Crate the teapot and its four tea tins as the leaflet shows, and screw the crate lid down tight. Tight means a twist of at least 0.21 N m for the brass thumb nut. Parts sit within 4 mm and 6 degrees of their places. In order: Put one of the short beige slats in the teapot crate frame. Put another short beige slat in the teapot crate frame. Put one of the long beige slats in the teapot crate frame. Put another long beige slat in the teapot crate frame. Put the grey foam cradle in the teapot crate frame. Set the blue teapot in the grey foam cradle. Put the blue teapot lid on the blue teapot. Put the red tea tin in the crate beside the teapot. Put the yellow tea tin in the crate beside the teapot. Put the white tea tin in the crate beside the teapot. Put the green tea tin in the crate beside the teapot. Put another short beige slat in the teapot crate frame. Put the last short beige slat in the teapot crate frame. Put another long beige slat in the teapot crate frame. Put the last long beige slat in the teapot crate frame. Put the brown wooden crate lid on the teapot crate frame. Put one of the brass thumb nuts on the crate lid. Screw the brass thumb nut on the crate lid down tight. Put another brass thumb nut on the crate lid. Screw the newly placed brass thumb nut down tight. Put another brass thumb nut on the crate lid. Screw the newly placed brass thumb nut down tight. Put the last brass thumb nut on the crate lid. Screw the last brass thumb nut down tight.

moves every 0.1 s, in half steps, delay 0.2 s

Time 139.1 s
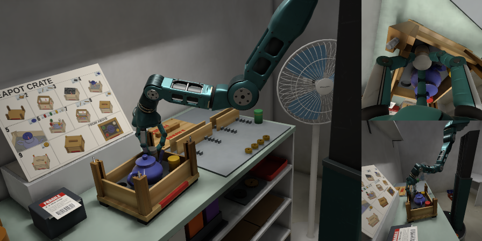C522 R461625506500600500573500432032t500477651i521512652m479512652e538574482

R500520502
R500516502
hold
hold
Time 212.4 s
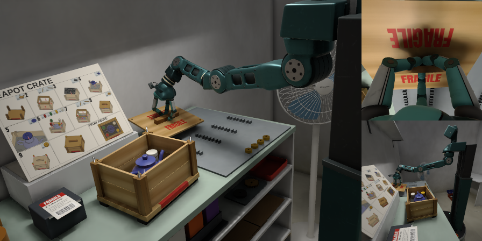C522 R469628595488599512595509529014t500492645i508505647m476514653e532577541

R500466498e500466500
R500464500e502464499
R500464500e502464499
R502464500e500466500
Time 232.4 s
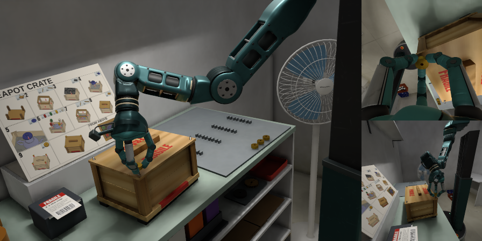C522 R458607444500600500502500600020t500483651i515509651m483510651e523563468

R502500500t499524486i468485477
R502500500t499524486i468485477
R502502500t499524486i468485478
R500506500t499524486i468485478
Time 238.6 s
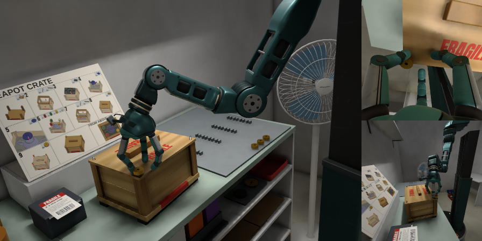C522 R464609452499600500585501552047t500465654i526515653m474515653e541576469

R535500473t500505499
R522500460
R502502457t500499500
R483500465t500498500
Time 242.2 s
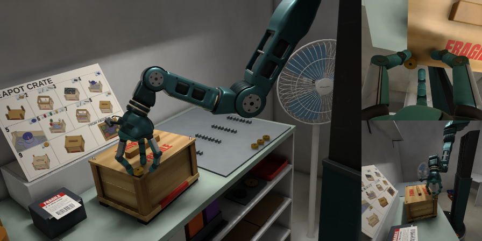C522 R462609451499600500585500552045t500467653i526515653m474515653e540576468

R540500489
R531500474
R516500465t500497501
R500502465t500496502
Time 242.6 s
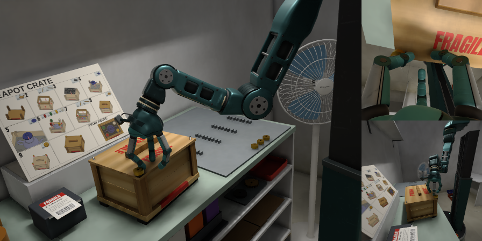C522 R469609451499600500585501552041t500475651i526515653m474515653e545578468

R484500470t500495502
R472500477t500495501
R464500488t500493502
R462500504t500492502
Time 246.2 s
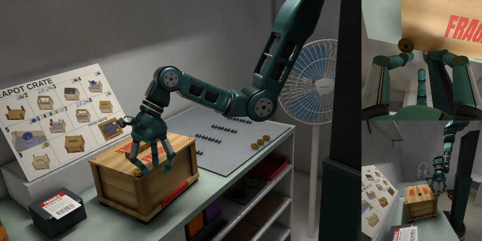C522 R469609444500600501585500552041t500475651i526515653m474515653e543577465

R469500517t500494501
R478500524
R490500518
hold
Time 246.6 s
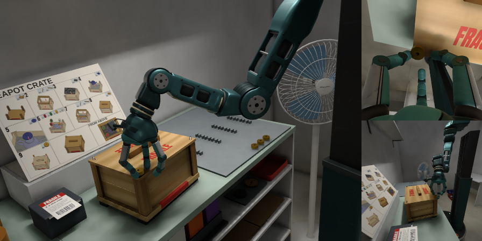C522 R463609444500600500585500553046t500467653i526515653m474515653e539575466

Rt500503499
Rt500504499
Rt500505499
R498500510t500506499
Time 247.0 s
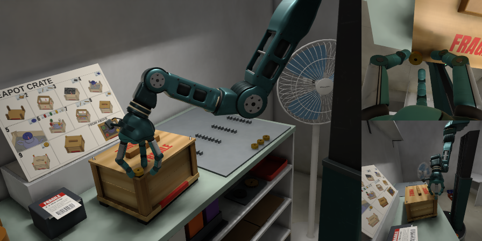C522 R462609446499600500585501552047t500465653i526515653m474515653e539575466

R493500521t500507499
R497500530t500507498
R508500535t500507498
R521500532t500507498
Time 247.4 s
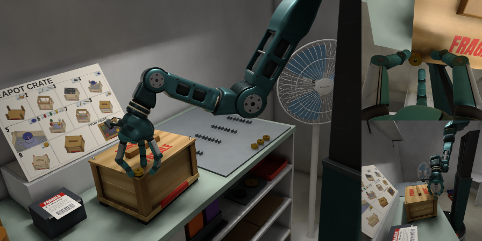C522 R461609447499600500585501552046t500467653i526515653m474515653e538574467

R534500522t500507498
R539500507
R540500489
R531500474t500499500
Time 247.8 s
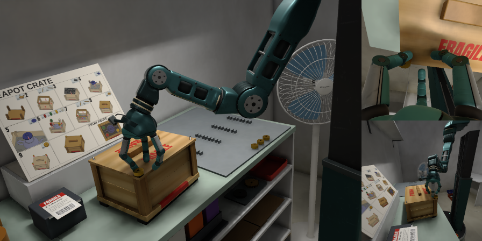C522 R465609453499600500586501552042t500472652i526515653m474515653e543577469

R516500467t500497501
R500502465t500496501
R484500470
R474500480t500495502
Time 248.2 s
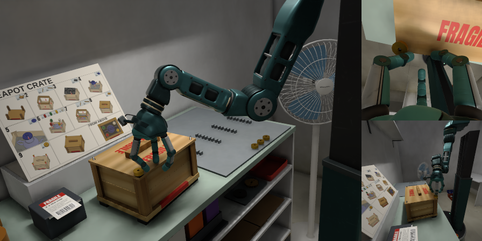C522 R471609447499600500585500552041t500474651i526515653m474515653e545578467

R466500488
R463500502t500492503
R467500517t500493502
R474500531t500495501
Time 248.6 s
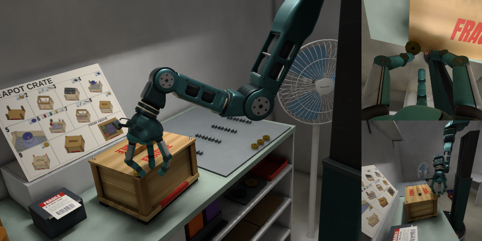C522 R466609443500600500585500553043t500471653i526515653m474515653e540576465

R482500535
R494498536t500502499
R509500531t500503499
R511500525t500504499
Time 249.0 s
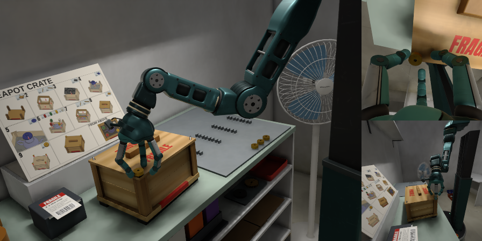C522 R461609448500600500585500552047t500465654i526515653m474515653e538575467

R502500519t500505499
R488500506t500505499
R475500484t500502499
R476498464
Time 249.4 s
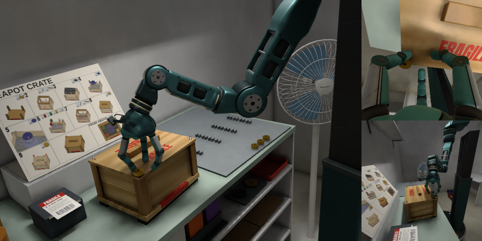C522 R462609453499600500585500552044t500470653i526515653m474515653e539575469

R490500453
R501500459500478500500
R505500479500440500500
R503498497500410500500
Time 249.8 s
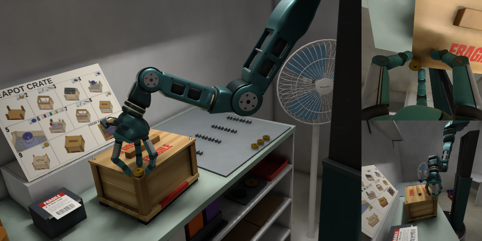C522 R459609444500600501582500557044t500470652i526515653m474515653e535573465

R500498502498400500500
R497500503498400500500
R498500501500400500500
R498500500500400500500
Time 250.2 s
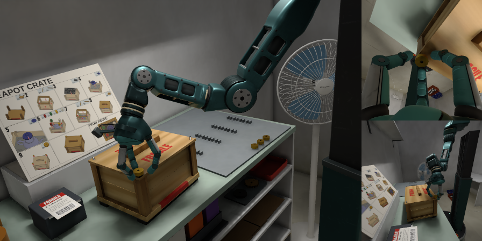C522 R459609444500600501536500593044t500470652i526515653m474515653e528568468

R500498498500398498500
R500498500499420498500
R500498500498460500500
hold
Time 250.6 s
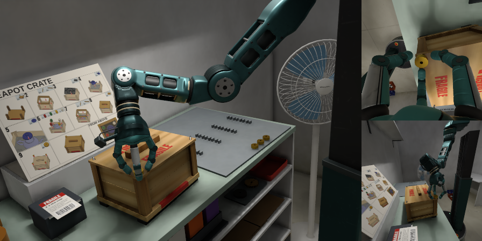C522 R459609444500600500461500592044t500470652i526515653m474515653e518558467

hold
hold
Rt500504501i495497500m505497500
Rt500510501i490494500m510494500
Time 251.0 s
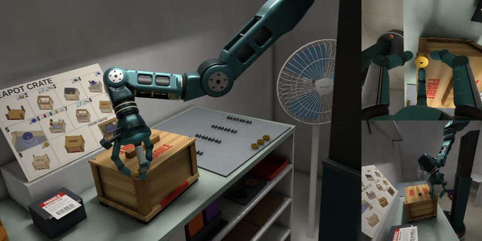C522 R459609444500600500457500590044t500470652i526515653m474515653e517557467

R498502500t500511501i489494500m511494500
Rt500505499i497498499m503498499
Rt500510496i488493494m512493494
Rt500520489i475486484m525486484
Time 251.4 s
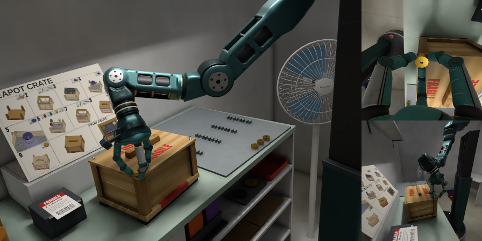C522 R459609444500600500457500590025t500479653i518510653m482510653e517557467

Rt500529482i465480473m534480473
Rt500528483
Ri468481475
Rt500524486i470483478m531482477
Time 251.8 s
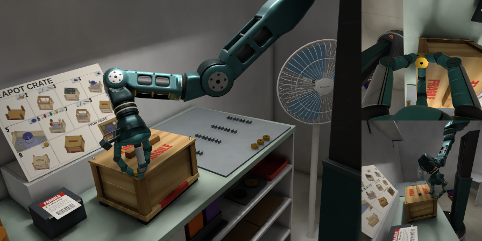C522 R459610444500600500457500590021t500481651i515509652m483510652e517557467

Rt500518491i477487485m525486485
Rt500520489i475486483m526485482
R501498502500516500500t500523487i472484480m529483479
R501498502500544500500t500520489i475486483m526485482
R501498502500564500500t500519490i476486484m525485483
R501498502500572500500t500521489i473485482m528484481
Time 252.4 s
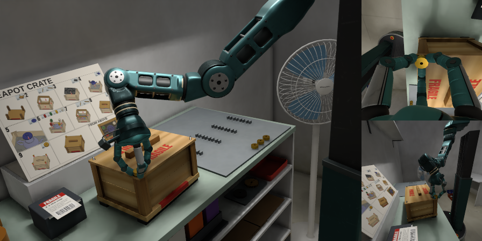C522 R459610444500600500470500595021t500481651i516509652m483510652e519559467

R502498500500574500500t500524486i470483478m531482477
R502498500500574500500t500527484i467482475m534480474
R502498500500574502500
R502498500500574502500
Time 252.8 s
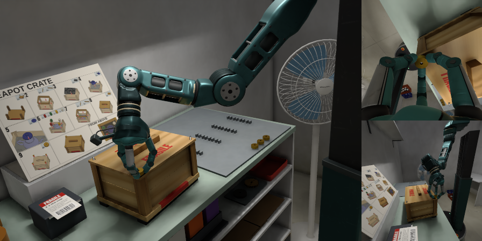C522 R459610444500600501522499598021t500481651i515509651m483510652e527567468

R502498500500574502500
R502498500500572502500
R502498500500572500500
R502498500500574500500
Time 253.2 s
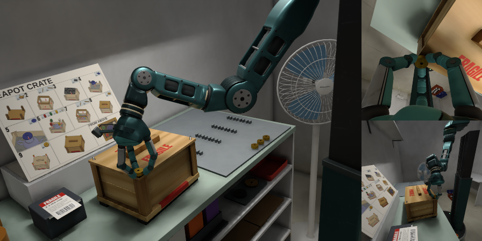C522 R459610444500600500573500569021t500481651i515509651m483510652e534572466

R502496499500558502500
R502496499500528502500
hold
hold
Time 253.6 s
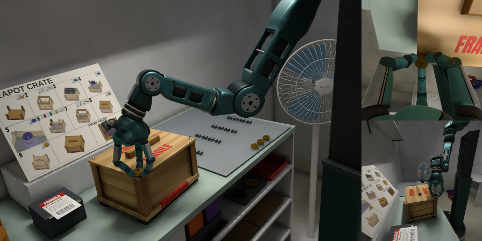C522 R459610444500600500591500542021t500481651i515509651m483510652e537573464

Rt500520489i474486483m527484482
Rt500507497i490495495m510494495
Rt500499500i501500500m499500500
Rt500499500
R500498500500502500500t500499500i501500500m499501500
Rt500499499i501500499m499501499
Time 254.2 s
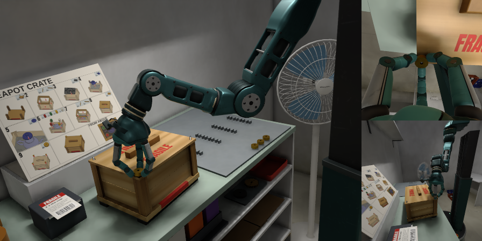C522 R459609444500600500591501542025t500479652i518510652m482511652e537573464

Rt500495500i505503500m495503500
Rt500493500i507504500m494504500
hold
hold
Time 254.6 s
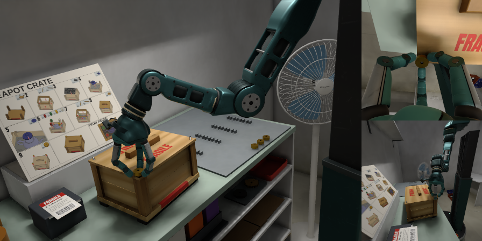C522 R459609444500600500591500541034t500475652i522513652m478513652e536573464

hold
hold
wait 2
R502500500500464500500
R502500500500428500500
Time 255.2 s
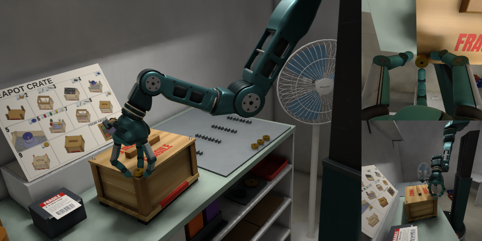C522 R459609444500600500590500543041t500472652i525515652m475515652e536573464

R500500500500412500500
R498500500500416500500
R498498501500446500500
hold
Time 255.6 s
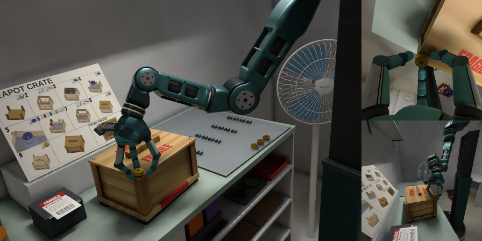C522 R459609444500600500550500586041t500472652i525515652m475515652e532570467

hold
R502500500500500500500
R500500500
hold
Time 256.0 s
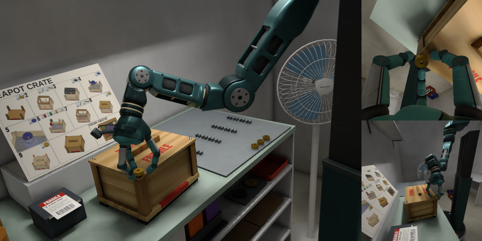C522 R459609444500600500547500588041t500472652i525515652m475515652e531570467

Rt500501500i498499500m502499500
Rt500507500i493496500m507496500
Rt500511500i490494500m510494500
Rt500511500i490494500m510494500
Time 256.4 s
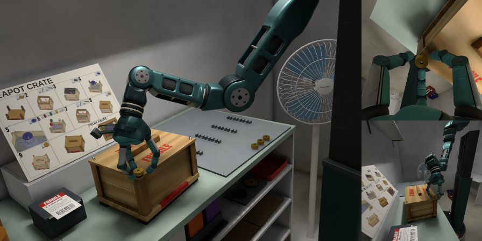C522 R459609444500600500547500588033t500476652i522513653m478513652e531570467

Rt500502499i495497498m505497498
Rt500512494i483490490m517490490
Rt500522487i471483479m529483479
Rt500527483i466481473m533481474
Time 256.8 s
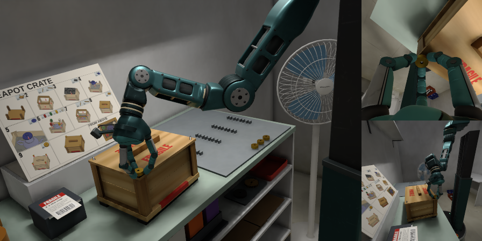C522 R459609444500600500547500588022t500481652i517510652m483510652e531570467

Rt500526484i467481475
Ri468481475
Rt500525485
hold
R502498500500504500500
R502498500500524500500
R502498500500546500500
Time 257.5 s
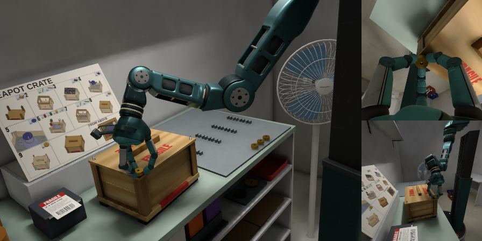C522 R459610444500600500548500588021t500482651i516509651m483510651e531570467

R502498500500558502500
R500498500500560502500
R500498500500560500500
R498498500500556500500i469482476m531482476
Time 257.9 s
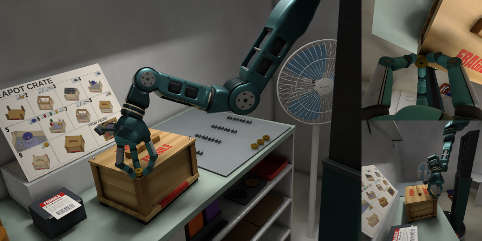C522 R459610444500600500577500564021t500481651i516509651m484509651e535572466

R498498500500538502500
hold
hold
hold
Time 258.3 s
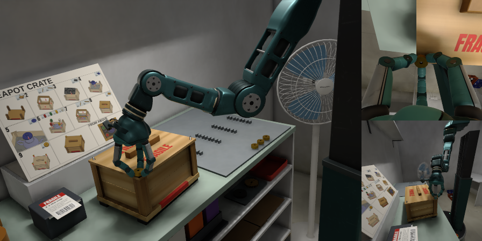C522 R459610444499600500591501542021t500481651i516509651m484509651e537573464

Rt500514493i483490490m517490490
Rt500500501i499500500m501500500
Rt500499500i501500500m499500500
Rt500499500i501501500m499501500
Rt500499499i501501499m499500499
Rt500498499i502501499m499501499
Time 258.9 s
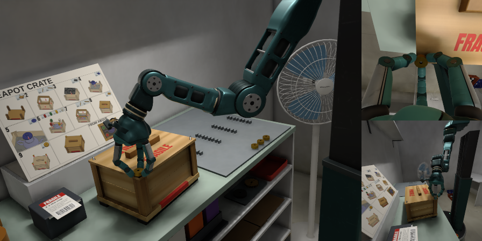C522 R459609444499600500591501542025t500478652i517510652m482510652e537573464

Rt500494500i507504500m495503500
Rt500495501m494504500
Rt500496501i505503501
Rt500498501m498501501
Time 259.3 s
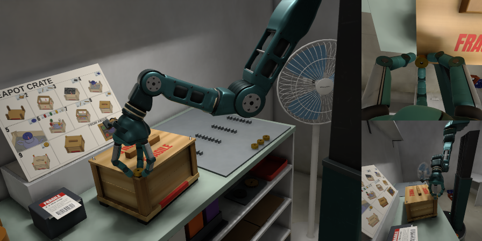C522 R459609444499600500591501541034t500474651i521512651m479512652e537573464

hold
hold
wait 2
R500500500500464498500
R502500500500428498500
